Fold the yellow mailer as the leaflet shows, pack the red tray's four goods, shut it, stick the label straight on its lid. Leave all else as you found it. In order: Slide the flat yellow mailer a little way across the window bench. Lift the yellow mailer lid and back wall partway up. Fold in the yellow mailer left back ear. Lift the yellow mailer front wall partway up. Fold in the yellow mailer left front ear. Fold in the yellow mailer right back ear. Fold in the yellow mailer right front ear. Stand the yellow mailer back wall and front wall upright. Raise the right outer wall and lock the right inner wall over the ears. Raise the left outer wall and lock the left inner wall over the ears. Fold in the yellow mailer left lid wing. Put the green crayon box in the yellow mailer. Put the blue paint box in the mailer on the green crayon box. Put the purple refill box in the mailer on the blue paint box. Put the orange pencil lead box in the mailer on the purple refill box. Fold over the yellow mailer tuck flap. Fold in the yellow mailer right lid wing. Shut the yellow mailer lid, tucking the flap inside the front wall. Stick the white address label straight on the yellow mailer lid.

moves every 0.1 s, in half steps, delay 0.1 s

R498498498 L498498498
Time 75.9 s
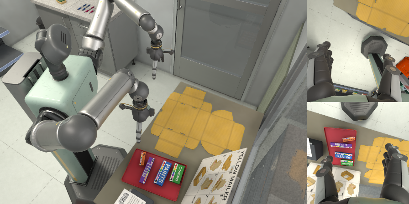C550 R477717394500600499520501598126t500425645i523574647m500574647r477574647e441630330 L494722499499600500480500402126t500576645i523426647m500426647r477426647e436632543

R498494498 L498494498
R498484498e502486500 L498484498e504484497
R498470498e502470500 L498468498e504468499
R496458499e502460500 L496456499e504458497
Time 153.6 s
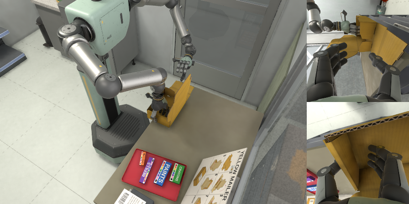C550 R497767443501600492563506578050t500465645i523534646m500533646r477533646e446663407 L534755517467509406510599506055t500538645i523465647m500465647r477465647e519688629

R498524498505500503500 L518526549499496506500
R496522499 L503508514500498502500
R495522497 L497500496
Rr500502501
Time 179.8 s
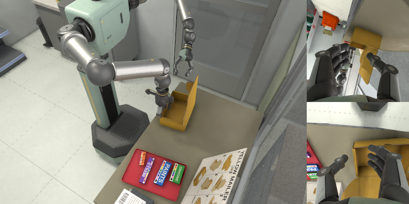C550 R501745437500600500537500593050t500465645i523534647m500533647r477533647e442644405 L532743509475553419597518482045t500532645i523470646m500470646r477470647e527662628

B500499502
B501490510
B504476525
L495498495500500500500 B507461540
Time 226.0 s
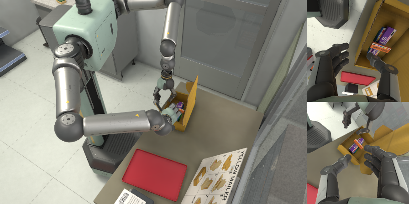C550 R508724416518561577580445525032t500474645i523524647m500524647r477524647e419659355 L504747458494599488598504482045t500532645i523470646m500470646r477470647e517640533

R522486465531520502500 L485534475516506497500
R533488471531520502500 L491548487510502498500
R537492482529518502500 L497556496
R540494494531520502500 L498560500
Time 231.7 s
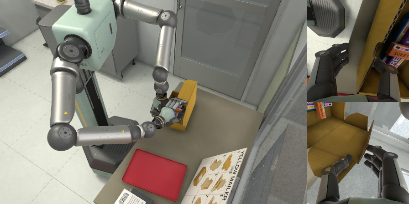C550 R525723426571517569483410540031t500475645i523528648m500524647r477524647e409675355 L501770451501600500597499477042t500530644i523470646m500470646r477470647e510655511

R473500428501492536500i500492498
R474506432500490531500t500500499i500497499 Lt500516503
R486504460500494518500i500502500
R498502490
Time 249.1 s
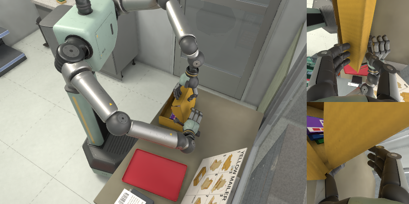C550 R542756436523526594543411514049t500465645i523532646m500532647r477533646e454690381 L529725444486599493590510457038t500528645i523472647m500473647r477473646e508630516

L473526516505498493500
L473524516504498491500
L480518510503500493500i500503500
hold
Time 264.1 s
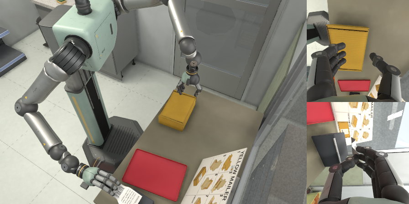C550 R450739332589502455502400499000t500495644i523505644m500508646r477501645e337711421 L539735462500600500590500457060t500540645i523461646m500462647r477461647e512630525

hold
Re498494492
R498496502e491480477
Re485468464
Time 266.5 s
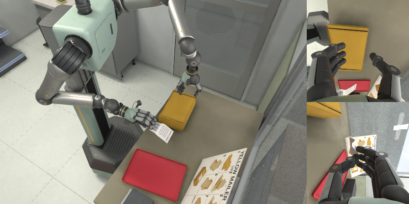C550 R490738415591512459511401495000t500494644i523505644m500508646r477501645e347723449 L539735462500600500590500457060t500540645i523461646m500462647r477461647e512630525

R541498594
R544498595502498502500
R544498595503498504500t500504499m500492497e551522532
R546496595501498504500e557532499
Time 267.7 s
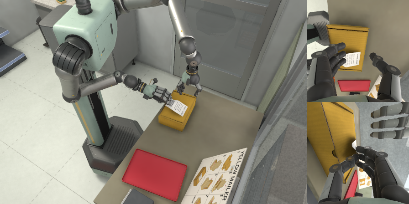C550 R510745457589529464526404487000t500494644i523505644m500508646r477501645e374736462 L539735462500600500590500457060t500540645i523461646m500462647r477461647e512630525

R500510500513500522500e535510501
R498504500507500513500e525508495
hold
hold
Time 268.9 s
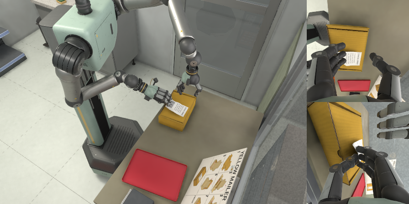C550 R510747457587542473537410478000t500494645i523505644m500508646r477501645e379738456 L539735462500600500590500457060t500540645i523461646m500462647r477461647e512630525

R500500498500498500500
R499500496500496500500
R499498496502494500500
R499498496502494500500
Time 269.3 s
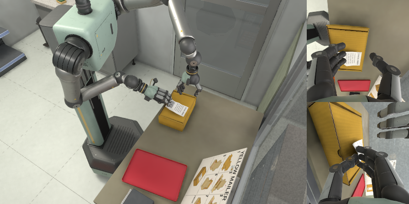C550 R510747457587542475537410479000t500494645i523505644m500508646r477501645e378739454 L539735462500600500590500457060t500540645i523461646m500462647r477461647e512630525

R499500496500496500500
hold
Rt500504499i500500501
Rt500503499i500501501m500493497r500499500
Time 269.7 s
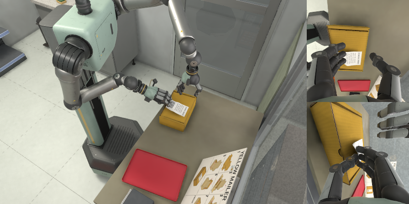C550 R511747456588542477538410479000t500494645i523505644m500508646r477501645e378739452 L539735462500600500590500457060t500540645i523461646m500462647r477461647e512630525

L497500496
R498498500 L502514477500500498500
L505530454497500496500
L507536444497500496500
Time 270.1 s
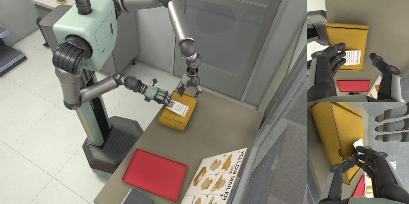C550 R510747456588542477538410479000t500494645i523505645m500508646r477501646e378739451 L539738459501600500590499457060t500540645i523461646m500462647r477461647e511631522

L507534444499498496500
L505534446499498494500e483552446
L505534452497500495500e485554456
L504534471e490546471
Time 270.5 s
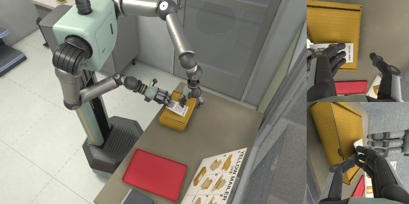C550 R510747456588542477538410479000t500494645i523505645m500508646r477501646e378739452 L541746446504600499590496457060t500540645i523461646m500462647r477461647e508641510

L502532487e497542484
L500530498
L498526500
L498518502r500501500
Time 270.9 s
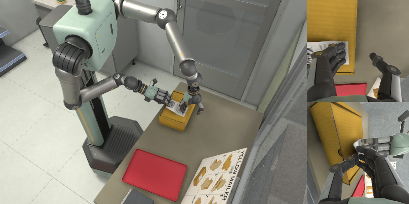C550 R511747456588542477538410479000t500494645i523505645m500508646r477501645e378739452 L542752443504600498590496457060t500540645i523461646m500462646r477461647e506650506

Li500501501
Rt500504498i500499500r500499499
Rt500505498r500498499
Rt500503499m500495498r500499499 Lm500499501
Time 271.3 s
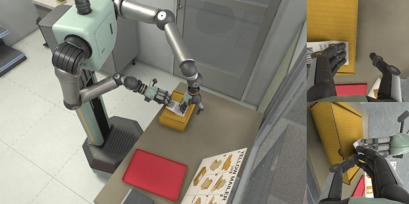C550 R510747456588542477538410479000t500494645i523505645m500508646r477501645e378739451 L542753443503600499590497457059t500540645i523462646m500462646r477462646e506651505

R500496500t500501500i500501500m500498500r500499500
Rt500499500m500501500r500501500 Lr500500501
R500494502
R500494502t500499500i500502500r500502500 Li500500502
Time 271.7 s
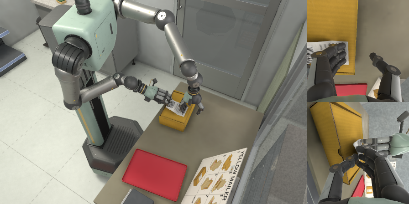C550 R510747456588542477538410479000t500493645i523505645m500509647r477502645e378739452 L542752443503600499590497457059t500540645i523462646m500462646r477462646e506651504

R500494502t500498500i500502500m500501500r500502500
R500494502t500497499i500504500m500504500r500504500
R498496502t500492499i500508501m500507500r500509501
R495496505500498500500t500488499i500511501m500510500r500513501
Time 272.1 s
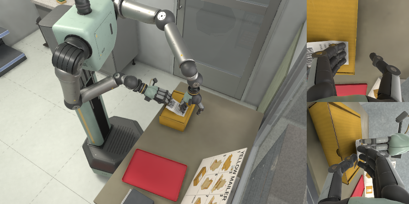C550 R511746456588542477538410479004t500489645i523508645m500511646r477505645e379739452 L542752443503600499590497457060t500540645i523462646m500462646r477462647e505651504

R491496506t500485498i500512501m500510500r500513501 Lm500498502
R491496506t500489498i500507500
R489496508t500493497i500503500m500503500r500505500 Lm500499501r500501501
R487496509500500500500t500498498m500499500
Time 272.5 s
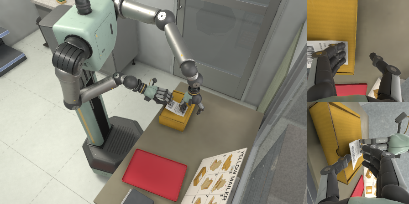C550 R510745456588542478538410479031t500473645i523520646m500521646r477518646e378739452 L542752443502600499590497457061t500540645i523460647m500461647r477461647e505651504

R487496507t500501498 L500518502497500495500i500503501r500502500
R487496505t500504499
R492496502t500505501 Lm500502501
R496498503t500505501 Li500504500m500502500
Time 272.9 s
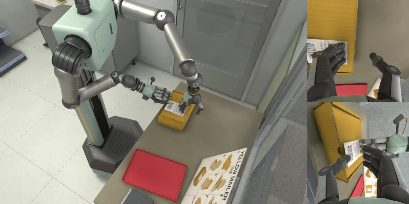C550 R508745457588542478538410479029t500473643i523520646m500520646r477519646e376738452 L541752443503600499590497457062t500540645i523461647m500460647r477461647e505651504

Rt500504501 Lm500502500
Lm500502500r500502500
Lr500502500
hold
Lm500502501
Li500504501
R500500498 Lm500503501
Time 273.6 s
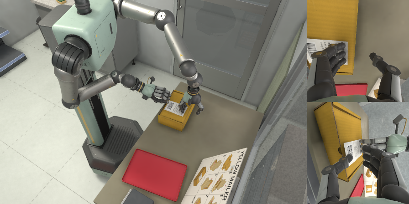C550 R507744458588542478538410479024t500478644i523520646m500520646r477519646e376738453 L541752443502600499590497457061t500540645i523461646m500461647r477462647e505651504

R502502498
hold
Li500505500m500503500
Lm500504500
hold
R498498500t500496500i500504500m500504500r500505500
R493496504500502500500t500493500i500508500m500508500r500508500
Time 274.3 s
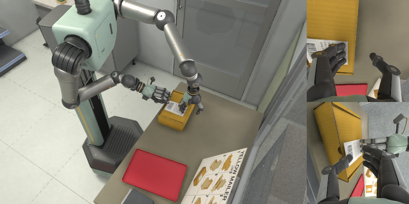C550 R507745457588542478538410479024t500478644i523520646m500520646r477519646e376738453 L541752443502600499590498457061t500540645i523461646m500461646r477462646e505651504

R489494508t500493500r500508500 Lr500501500
R488494511500502500500 Li500505501
R485492507
R480488502500498498500
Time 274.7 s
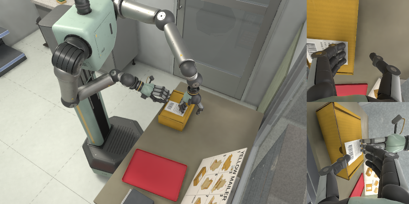C550 R505744459588542477537410479038t500472645i523527646m500527646r477527646e374737455 L541752443502600499590498457061t500540645i523462646m500461646r477462646e505651504

R474484485499490494500e471496445 L504510499
R467478458500482492500e456494384 L502498500497502495500m500504501
R467476429503478493500e448478345 L502486500
R472478412507476493500e443452326 L498476500497504496500m500501500r500499500
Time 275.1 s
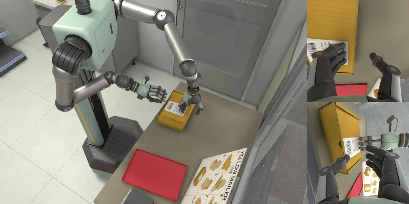C550 R500740455591539483536408482039t500471645i523528646m500528646r477528646e367736443 L541752443503600499590497457058t500540645i523463647m500464647r477463646e506651504

R475480405507476493500e446424315 L489474506497504496500i500498500m500498500
R474482403507476495500e456396311 L471482516496502493500
R477482405509476494500e468378333 L457488521494500489500i500496499
R478484400509474494500e472366361 L452494524494500489500
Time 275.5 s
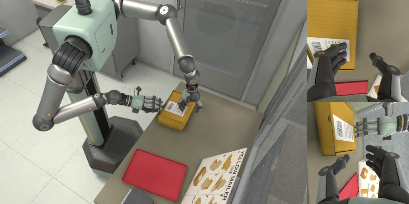C550 R494736434594535501535408484039t500471645i523528646m500528646r477528646e356720404 L539748444507600497589493455058t500540645i523464647m500464647r477462646e509645510

R479484406509474496500e484368391 L458500523494500491500m500499500
R488488441508484498500e497416435 L473510516497500495500
R496494480 L487520509
L495524505500500500500
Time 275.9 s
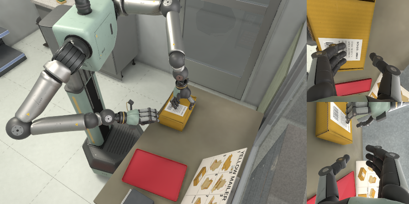C550 R490734416592533520536408484039t500471645i523528646m500528646r477528646e351695380 L531748448514599493588485456059t500540645i523462646m500463647r477462646e512642518

L499520504
L498492502
L495470503500500498500
L478468513496500493500
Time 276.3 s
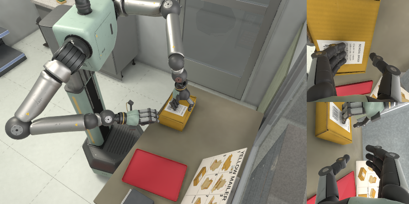C550 R490734416593532519536408483039t500471645i523528646m500528646r477528646e351695380 L530751448514599494588485456060t500540645i523462646m500462647r477462646e512644518

L460484522494500489500
L456494525494500489500
L462500522494500491500
L476510513497500495500
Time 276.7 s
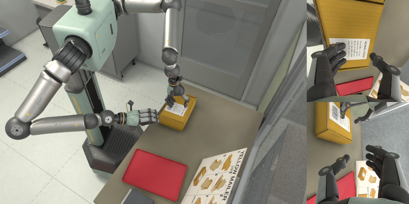C550 R490734416593532519535408483039t500471645i523528646m500528646r477528646e351695380 L524747451520597490587477456060t500540645i523462646m500462647r477462646e514640523

L491520504
L498524502
L500520502
L498492502
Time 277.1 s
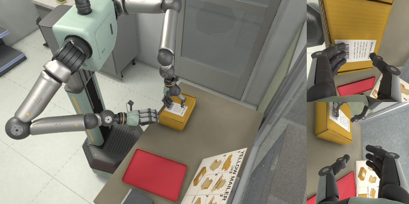C550 R490734416593532519535408483039t500471645i523528646m500528646r477528646e351695380 L521751453523597489586475457060t500540645i523462646m500462647r477462646e514642523

L499462506
L505442525
L511432547
L519440572e506450572
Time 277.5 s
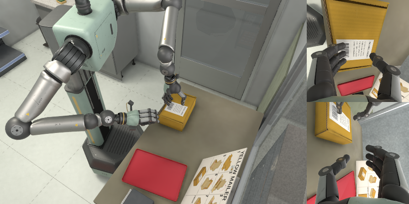C550 R490734416593532519535408483039t500471645i523528646m500528646r477528646e351695380 L522744455523597489586475457060t500540645i523462646m500462647r477462646e515638527

L524452591
L526460599500500500500
R500498502 L527462593
L515476556
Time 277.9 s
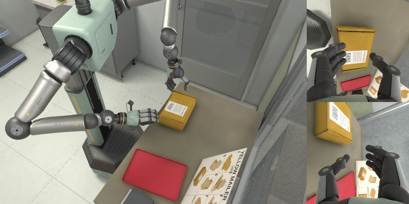C550 R490734416593532519535408483039t500471645i523528646m500528646r477528646e351695380 L527733473523597488586474457060t500540645i523462646m500462647r477462646e516629546

hold
hold
L498500498
hold
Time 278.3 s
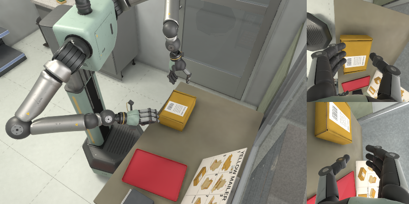C550 R490734416593532519535408483039t500471645i523528646m500528646r477528646e351695380 L529730480523597489586475457060t500540645i523462646m500462647r477462646e516627554

hold
R497496507
R495496507
hold
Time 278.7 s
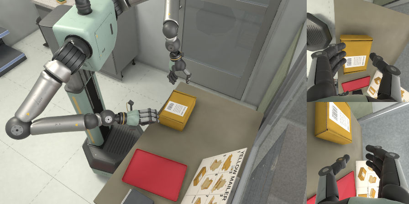C550 R490734416593532519535408483039t500471645i523528646m500528646r477528646e351695380 L529730480523597489587475457060t500540645i523462646m500462647r477462646e516627554

hold
hold
hold
hold
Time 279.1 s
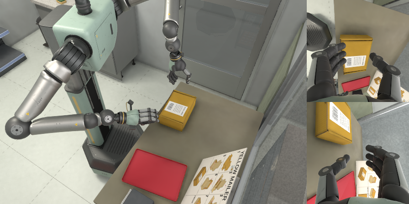C550 R490733416593532519535408483039t500471645i523528646m500528646r477528646e351695380 L529730479523597489587475457060t500540645i523462646m500462647r477462646e516627553

hold
hold
hold
hold
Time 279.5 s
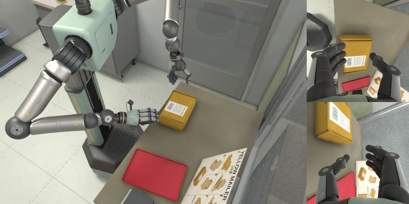C550 R490733417593532519535408483039t500471645i523528646m500528646r477528646e351695380 L529730479523597489587475457060t500540645i523462646m500462647r477462646e516627553

done
